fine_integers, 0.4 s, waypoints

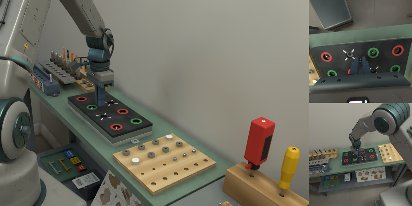R 529 241 83, -1 0 -100, 23 97 0, 10. Base. Camera -146 -526 552, 72 56 -42, 63 -77 6
52907,24066,8302,-3689,-31152,60,1019,0,0,0

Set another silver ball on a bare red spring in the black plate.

54552,33591,8272,-3674,-31177,3,619,0,0,0
